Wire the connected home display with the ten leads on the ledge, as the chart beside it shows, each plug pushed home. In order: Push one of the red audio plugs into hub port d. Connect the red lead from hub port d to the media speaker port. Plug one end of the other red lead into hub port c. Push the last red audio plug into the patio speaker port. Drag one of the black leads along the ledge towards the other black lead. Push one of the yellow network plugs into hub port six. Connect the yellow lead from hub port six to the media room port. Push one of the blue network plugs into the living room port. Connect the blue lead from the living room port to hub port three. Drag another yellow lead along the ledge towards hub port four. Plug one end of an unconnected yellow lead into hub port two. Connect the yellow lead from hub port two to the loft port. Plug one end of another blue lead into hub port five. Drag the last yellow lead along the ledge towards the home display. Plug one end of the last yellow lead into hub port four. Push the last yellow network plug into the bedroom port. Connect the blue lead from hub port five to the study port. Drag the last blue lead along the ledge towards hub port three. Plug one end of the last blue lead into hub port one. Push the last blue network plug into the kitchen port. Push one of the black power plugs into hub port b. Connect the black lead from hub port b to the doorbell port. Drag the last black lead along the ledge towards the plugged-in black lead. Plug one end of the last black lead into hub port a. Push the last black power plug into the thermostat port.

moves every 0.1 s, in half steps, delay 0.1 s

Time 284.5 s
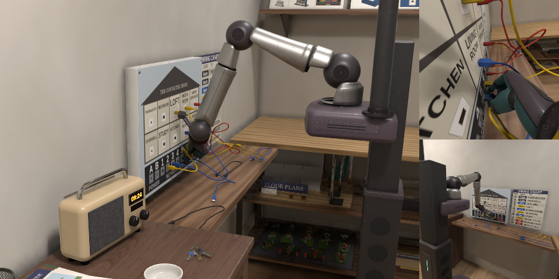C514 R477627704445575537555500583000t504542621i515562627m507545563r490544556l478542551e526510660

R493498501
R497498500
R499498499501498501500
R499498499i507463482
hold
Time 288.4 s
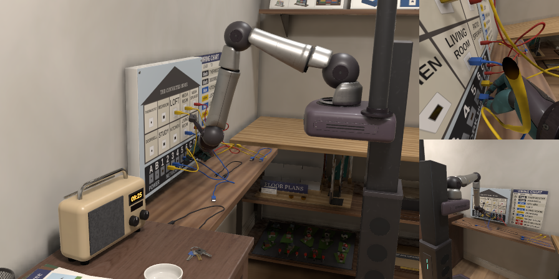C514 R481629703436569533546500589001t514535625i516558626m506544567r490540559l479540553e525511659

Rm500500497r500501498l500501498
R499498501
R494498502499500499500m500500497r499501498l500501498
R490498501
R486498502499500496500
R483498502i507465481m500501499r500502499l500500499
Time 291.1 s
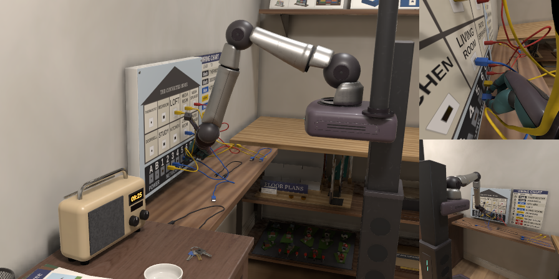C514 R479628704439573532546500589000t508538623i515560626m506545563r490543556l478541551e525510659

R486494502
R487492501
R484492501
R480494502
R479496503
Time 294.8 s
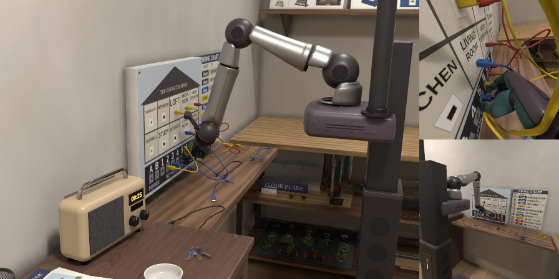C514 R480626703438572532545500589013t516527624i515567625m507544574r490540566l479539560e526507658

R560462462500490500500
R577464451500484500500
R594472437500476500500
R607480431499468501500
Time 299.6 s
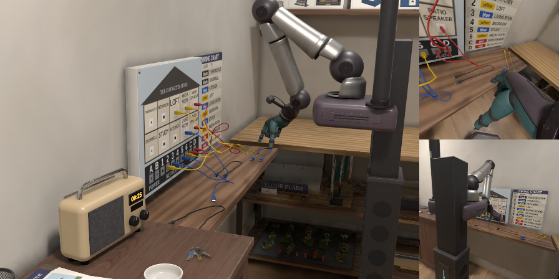C514 R559616722467594491473500596070t515488623i515603625m507544574r490540566l479539560e553488702

R502498496 B499471500
B500485500
hold
hold
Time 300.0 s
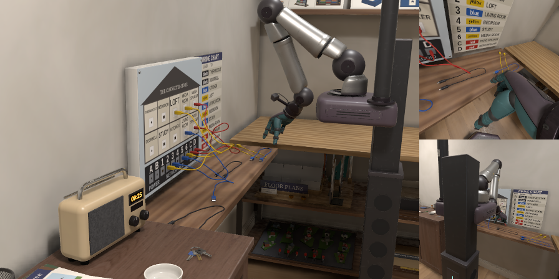C514 R563616732467594491473500596070t515488623i515603625m507544574r490540566l479539560e556488710

hold
hold
hold
R501500507500496500500t500506502i499493501
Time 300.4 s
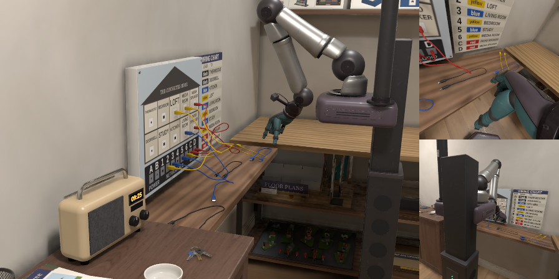C514 R563616731467594491473500596070t515488623i515603625m507544574r490540566l479539560e556488710

R501502513501492499500t500511502i499488501
R497504524500486497500t500511501i500490500
R497506532502480496500t500511499
R493506544502474496500t500509495i500493490
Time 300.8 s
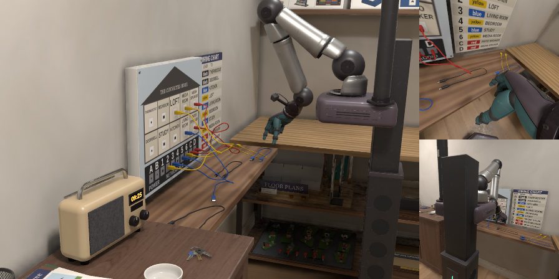C514 R562616733468594489468500595053t515499625i515590626m507544574r490540566l479539560e557488713

R491508550503468495500t500510489i500489483
R488510562505462493500t501511484i501490484
R488512567505458493500t501510486i502491490
R487512573506456492500t501512492i502490497
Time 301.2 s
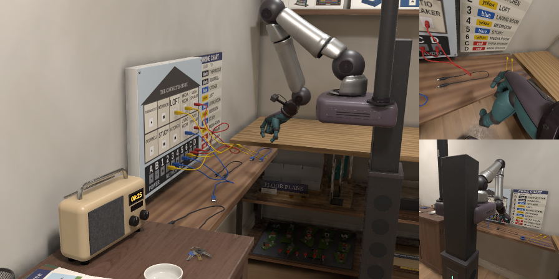C514 R561618742474596486451500587032t516513612i516578609m507544574r490540566l479539560e561489721

R489512574506454492500t501510497i501489500
R487512573506454492500t501512499i501490500
R489512572507454493500t501508500i501495500e516514542
R489512572507454493500i501496500e510520539
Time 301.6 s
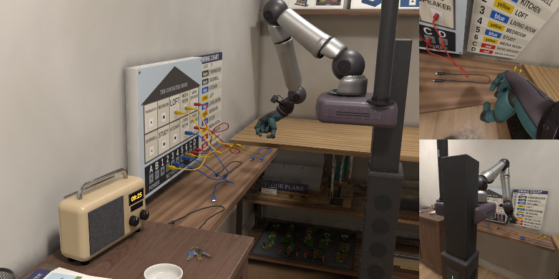C514 R558621756484597483427500569011t517528607i518564608m507544574r490540566l479539560e564490729

R489512572509454495500i500499500
R489514572509454495500t500498498i501494498r500500499l500500499
R487514570509454495500t500499500i500499500r500499500
R487514570509454495500t500503499i500496499r500500499
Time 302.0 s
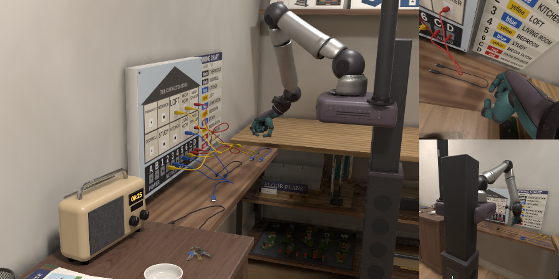C514 R557623768492598484412500547008t518529606i519560607m507544574r490540565l478539559e566494735

R487512570510454496500t501510497i501493497m500500497r500500497l501500498
R487512570509454498500t500502500i500502500m500500501r500500501l501500501
R487512570510454499500
R486514569510454499500i499506502r500500502
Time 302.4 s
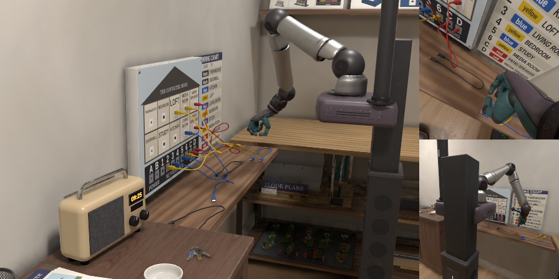C514 R555625779497599488403500525002t518534605i519559606m507544573r490540565l479539559e567500741

R487514570510454499500
R487512570511454501500
R489512569511454501500
R489512569510454502500
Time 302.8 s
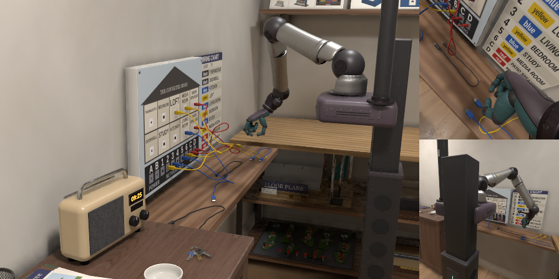C514 R552628792500600494400500494007t518532606i518563607m507544575r490540566l479539560e567509747

R489514569510454502500
R489516569510454502500
R489518566511456503500
R491522562510458505500
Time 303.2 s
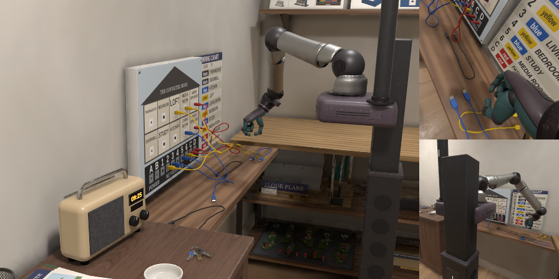C514 R551631803501600499404500471007t518532606i518563607m507544575r490540566l479539560e570520753

R493526555507462505500
R496532544507468505500
R497538532505474503500
R500538518504484502500
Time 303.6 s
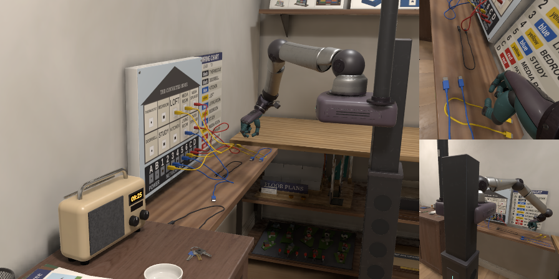C514 R550635812498600503413500451007t518532606i518563607m507544575r490540566l479539560e575532758

R501534507
R501522501501496501500
hold
hold
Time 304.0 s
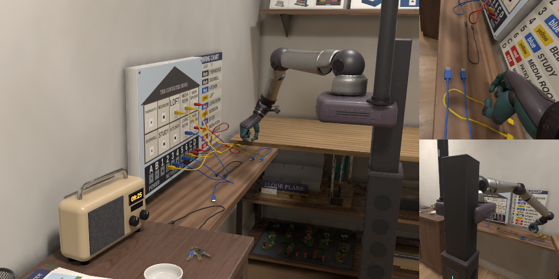C514 R549641814497600504416500446007t518532606i518563607m507544575r490540566l479539560e577537760

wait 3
R502498496
R500498494
hold
hold
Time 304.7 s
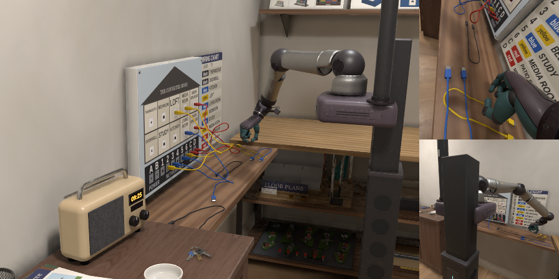C514 R549641814497600504416500446007t518532606i518563607m507544575r490540566l479539560e577537760

hold
R503514497
R504532496
R506554495
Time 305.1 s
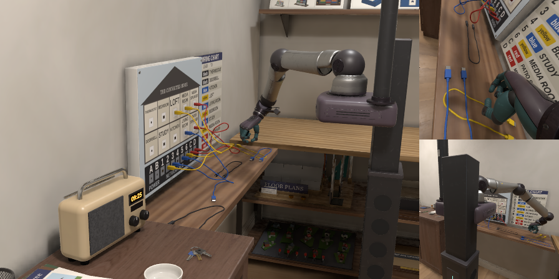C514 R550643814497600504416500446007t518532606i518563607m507544575r490540566l479539560e577539760

R506564495
R504560496
R503550497
R500534497
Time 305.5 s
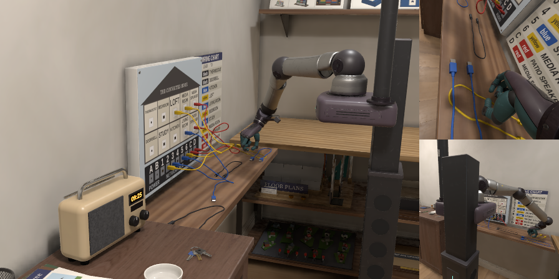C514 R550653813497600504416500446007t518532606i518563607m507544575r490540566l479539560e580548761

R501524499
R501514499
R501508499
hold
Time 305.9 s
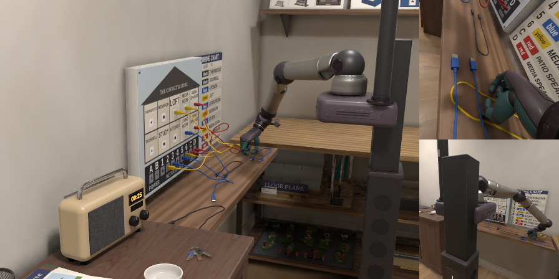C514 R550657814497600504416500446007t518532606i518563607m507544575r490540566l479539560e581551761

hold
hold
R500500497
R500502497i500500501
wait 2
Ri499501501
